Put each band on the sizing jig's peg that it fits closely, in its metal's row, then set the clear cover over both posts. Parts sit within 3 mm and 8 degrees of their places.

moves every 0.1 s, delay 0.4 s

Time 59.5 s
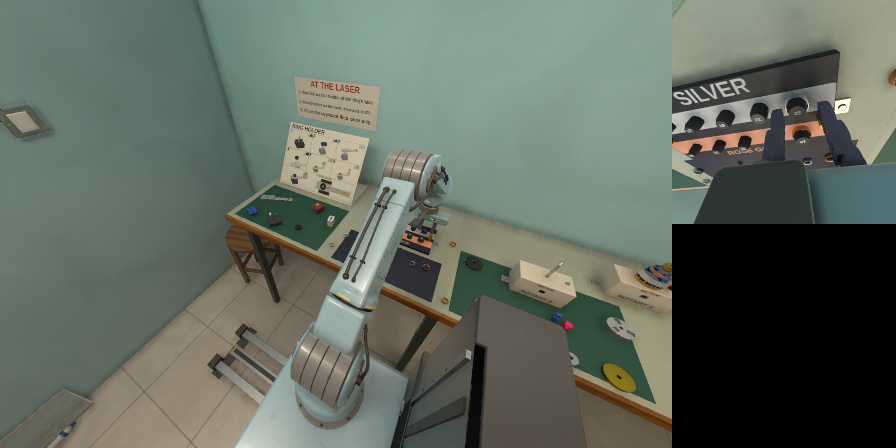C542 R583651415500600500587500451034e538560360

R487499445e496471467
R487503446e498475469
R488508448500500501500e498481474
R491515463
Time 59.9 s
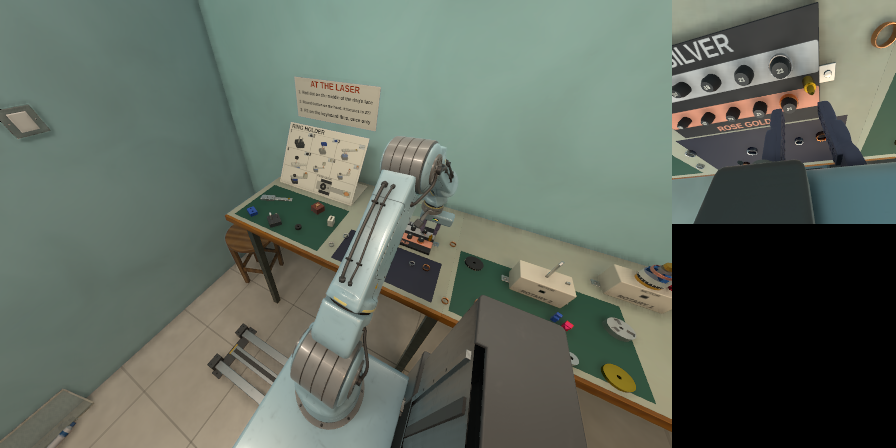C542 R581645403500600500587500451034e534550352

R495519479
R498515492
R499508498
hold
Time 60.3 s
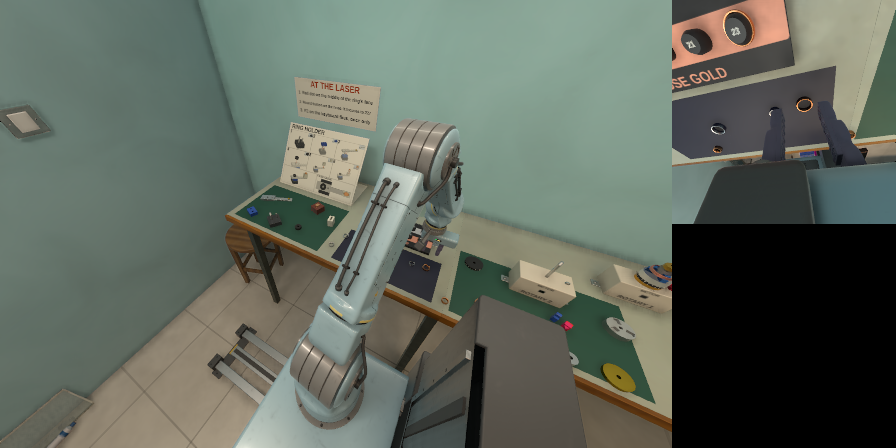C542 R575646380500600501587500451034e533539339

R500501500
R500500500
hold
R500501500
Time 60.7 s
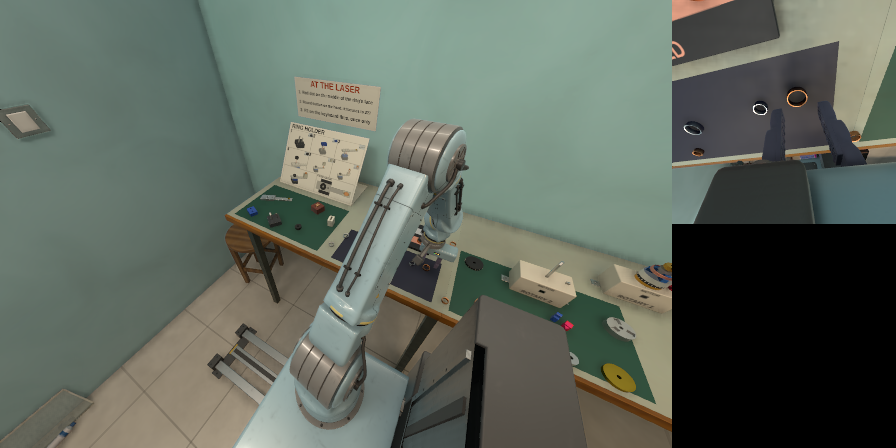C542 R574652374500600500587500451034e535539339

R501506500
R501511500
R501512500
R500511500
R500507500
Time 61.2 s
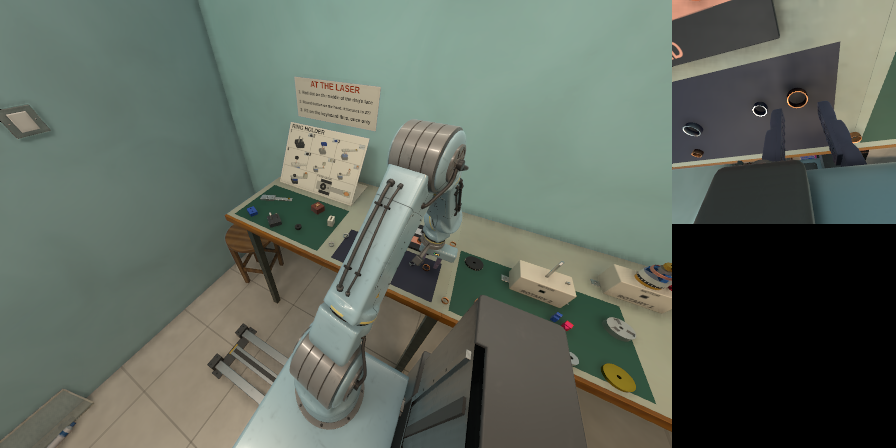C542 R574653374500600500587500451034e535540339

R500504500
R500502500
R500501500
hold
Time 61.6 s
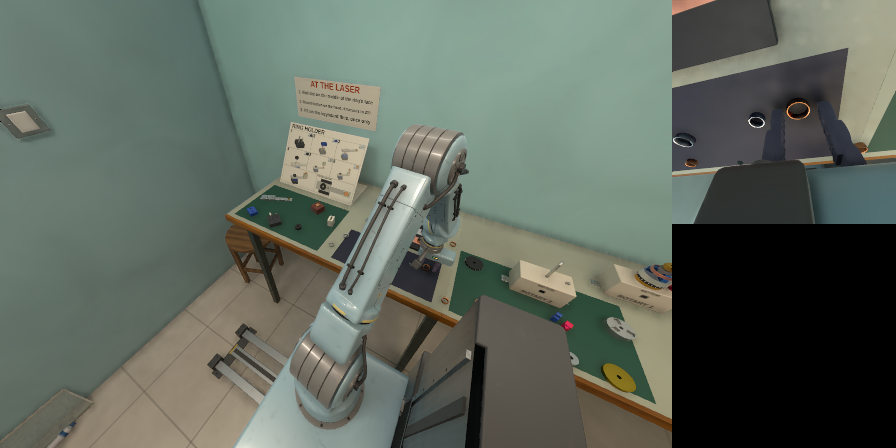C542 R574658374500600500587500451034e537542341

hold
R500500500500500500466
hold
hold
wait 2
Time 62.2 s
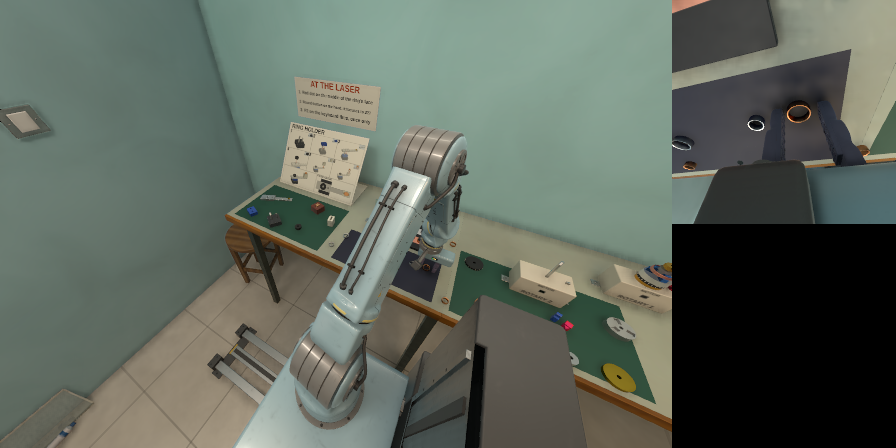C542 R574659374500600500587500451034e537543342

hold
R500495500
R500487500
R499479506
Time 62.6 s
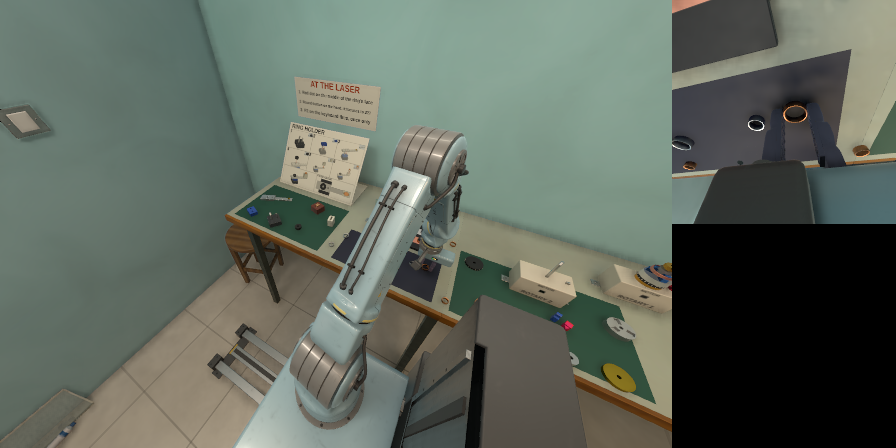C542 R574659374500600500587500451023e537543342

R498474516
R495477530
R492486544
R491495553
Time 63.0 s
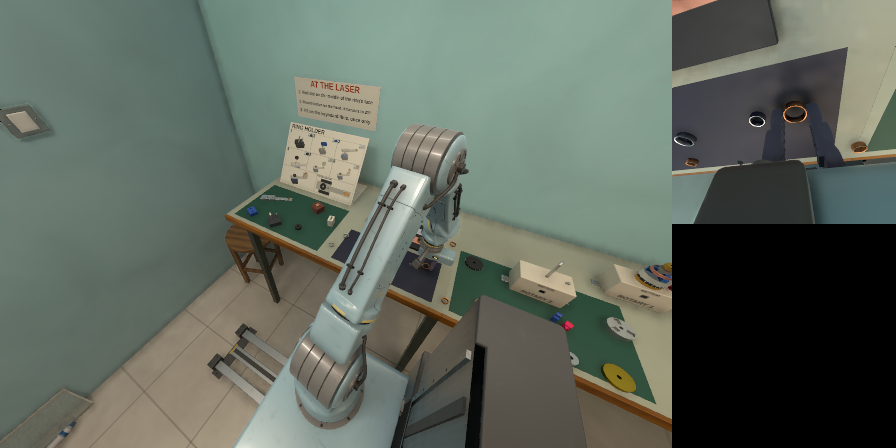C542 R574656374500600500587500451023e536541340

R491500555
R492503547
R494507535
R496508521
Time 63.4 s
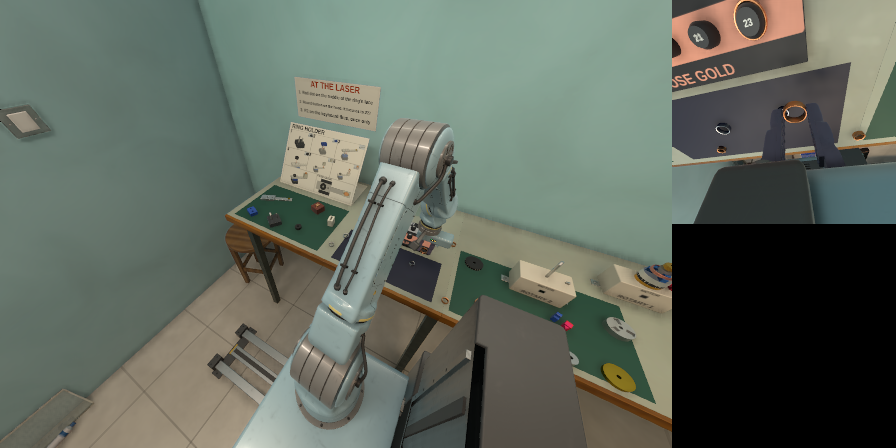C542 R572647386500600500587500451023e531540343

R498507509
R500504501
hold
hold
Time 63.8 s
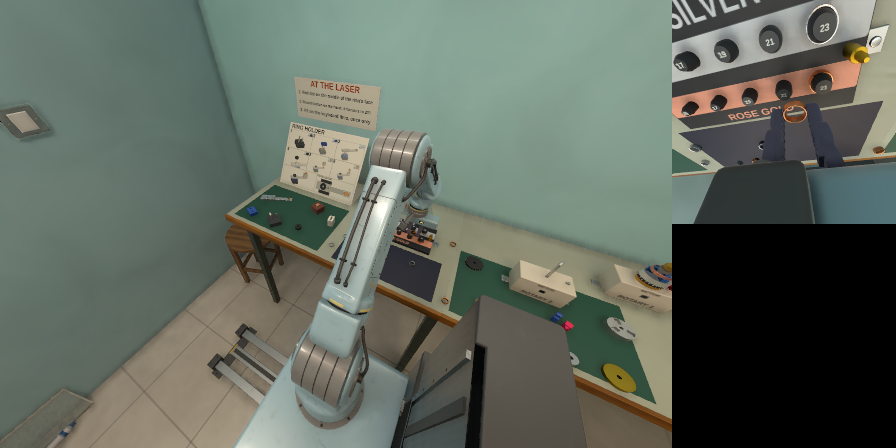C542 R569648406500600500587500451023e529549354

hold
R500504500
R500509500
R500512500
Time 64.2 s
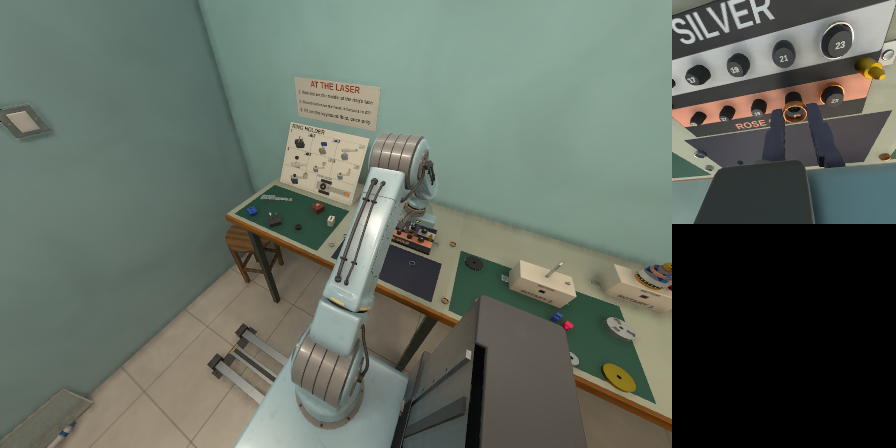C542 R568650408499600500587501451023e529550356

R500511500
R501509500
R501506500
R500503500
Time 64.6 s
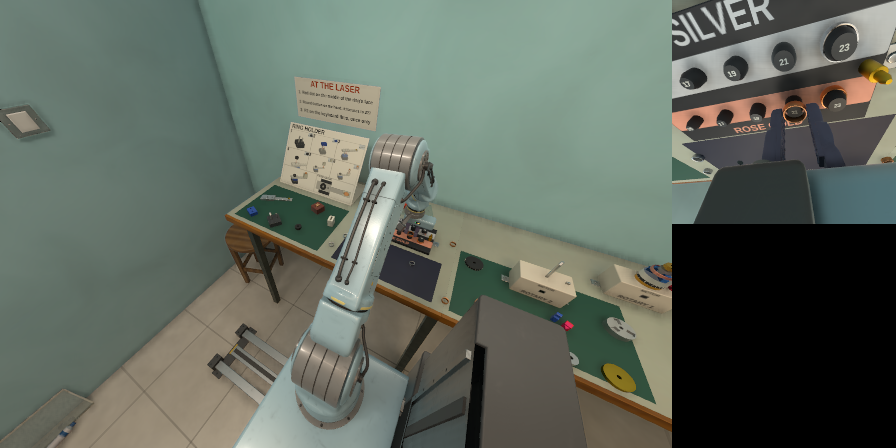C542 R568652408499600500587501451023e530551357

hold
hold
R500501501500500500510
R499501501500500500505
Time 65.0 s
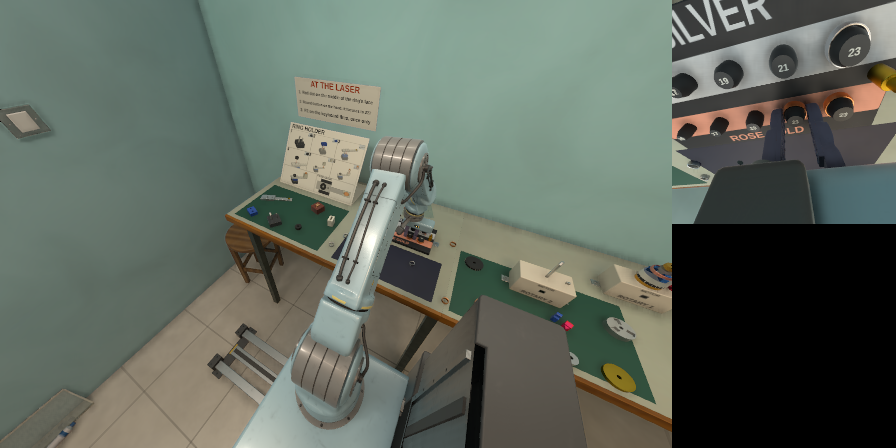C542 R568655408499600500587501451023e530553358

R499500501
R500497500
R500492500
R498486499
R492482495
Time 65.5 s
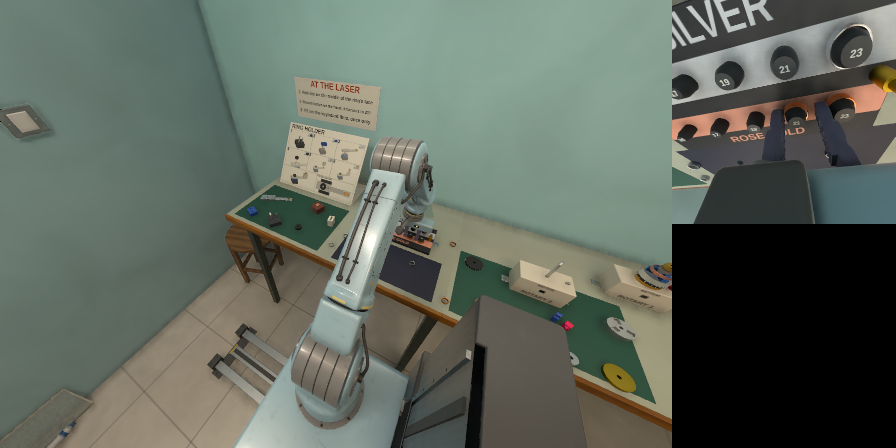C542 R568656409500600501587501451032e530553358

R483482490
R471487482
R462493477
R458497475
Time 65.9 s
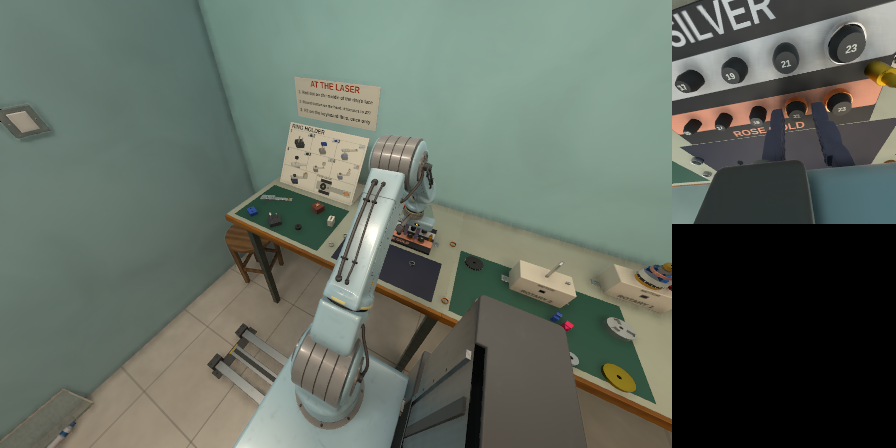C542 R567652409500600501587501451028e529551357

R459500475
R461504475499499500500
R464507478
R475511485
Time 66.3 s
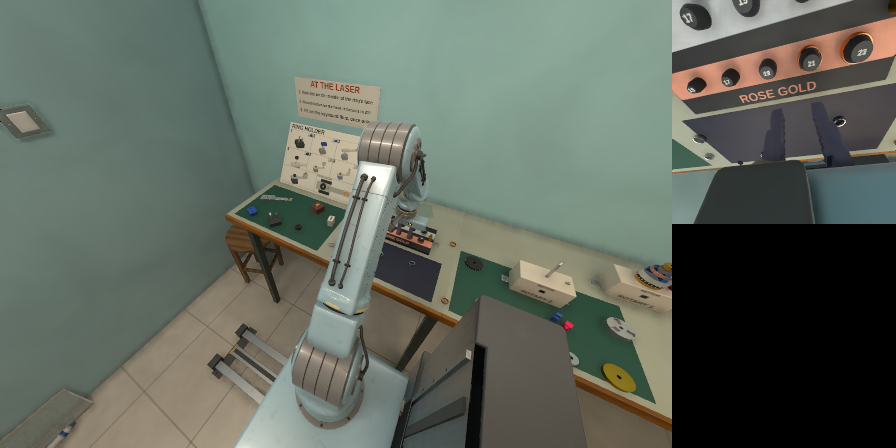C542 R556647401500600501587501451028e521542351

R489513493
R496511498
R499505499500500500500
hold
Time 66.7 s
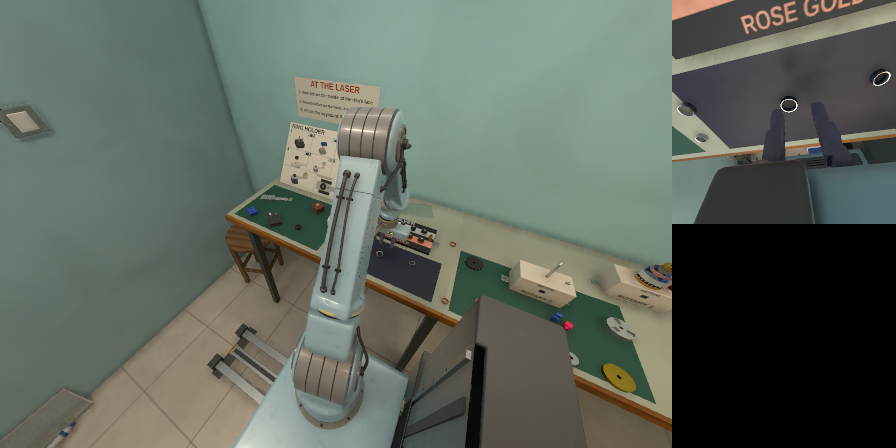C542 R539648391500600500588500452028e512536345

hold
R500500501
hold
R500501500500500500504
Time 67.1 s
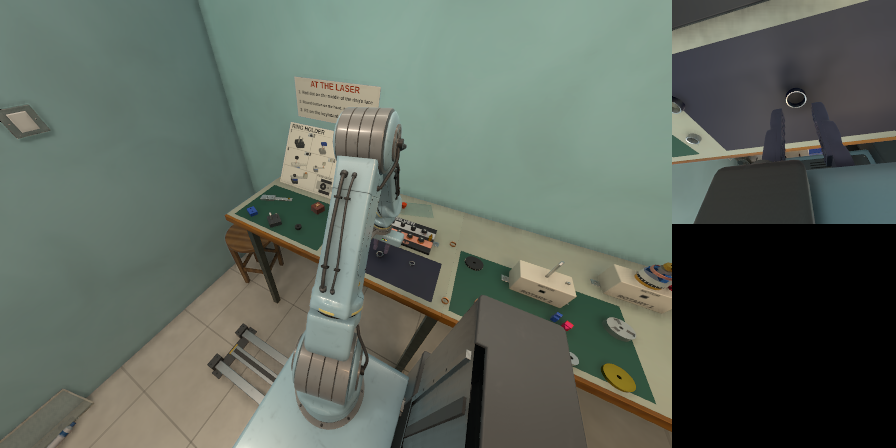C542 R536653389500600500588500452028e512536346

R500506500
R500511500
R500513501
R500510500
R500507500
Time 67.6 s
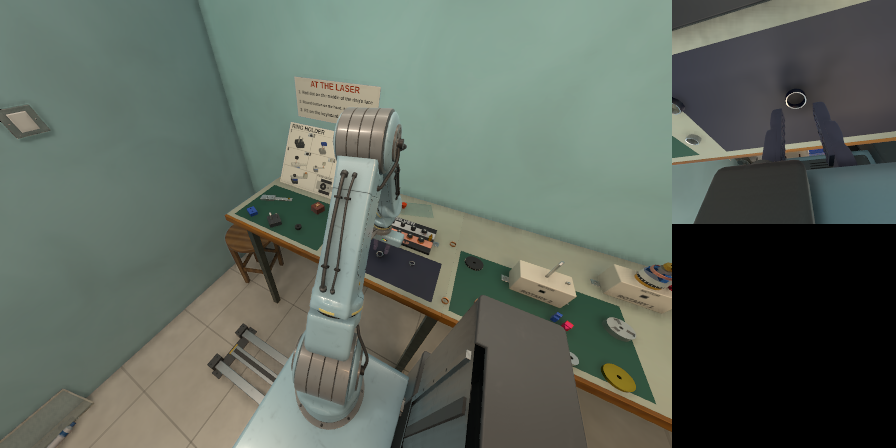C542 R536653389500600500588500452032e512537347

R500505500
R500502500
hold
hold
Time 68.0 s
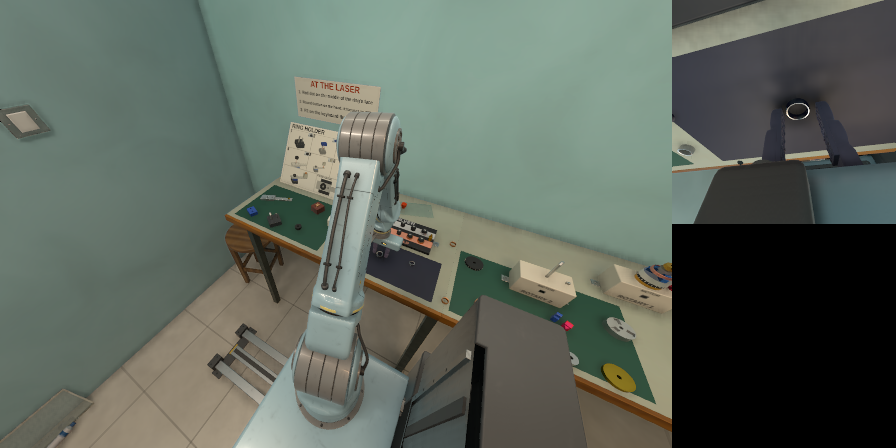C542 R536658389500600500588500452032e513539349

R500500500500500500468
hold
hold
hold
hold
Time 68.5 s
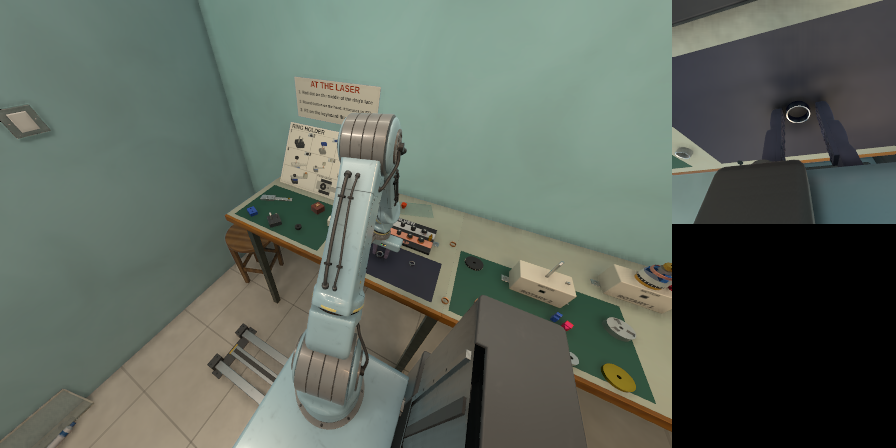C542 R536659389500600500588500452032e514540350

hold
R500496500
R500490500
R503482503e499491489
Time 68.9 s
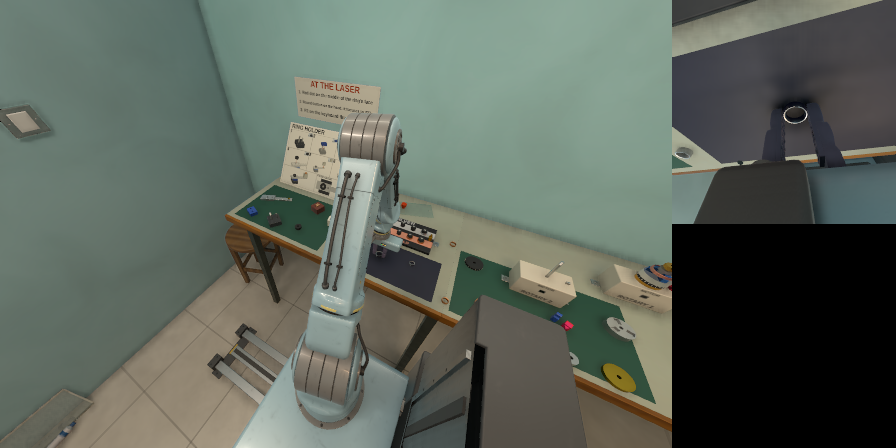C542 R536659389500600500588500452023e514540350

R509475507e500490488
R518475514e504495493
R528483522e511505503
R536492528
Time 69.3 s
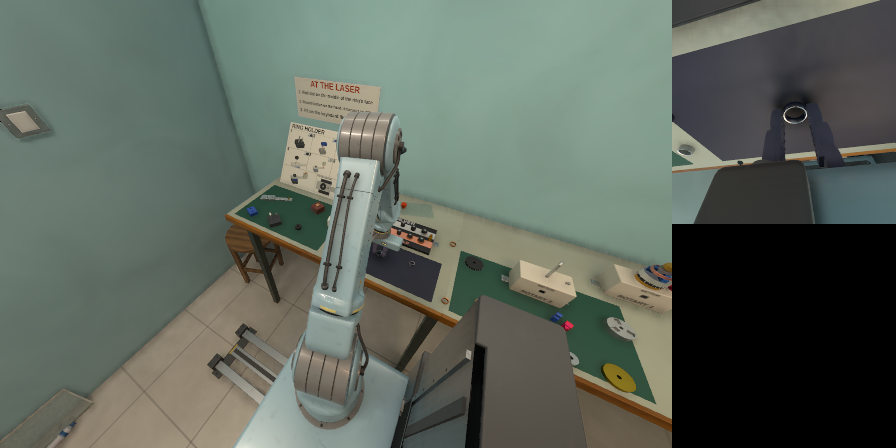C542 R536657389500600500588500452023e513539349

R539498531
R539500531
R541501532
R539501531
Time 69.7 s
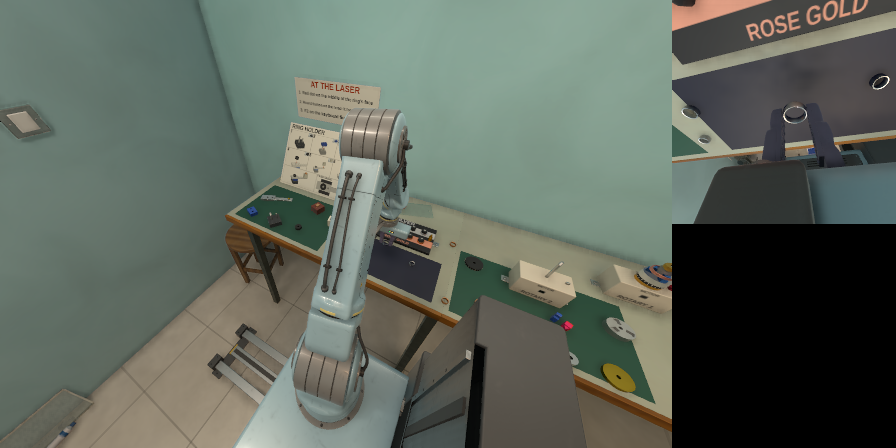C542 R543647395500600500588500452023e515537347

R537502529
R531504524
R522508517
R511508509
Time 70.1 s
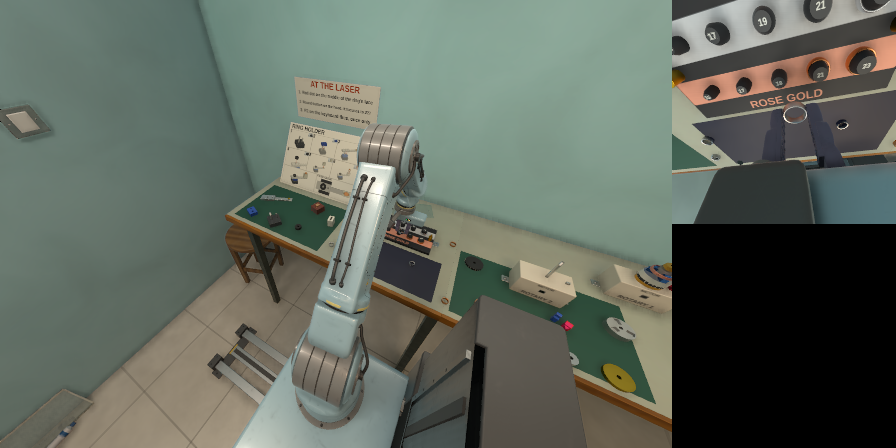C542 R560647409500600500588500452023e524547355

R504506504
hold
R500501499
hold
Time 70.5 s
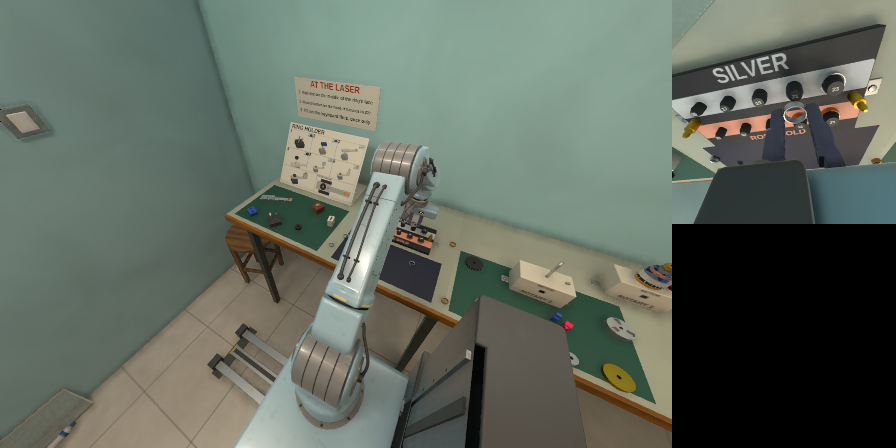C542 R573648419500600500588500452023e532558361

hold
hold
R500504500
R500509500
R499511500
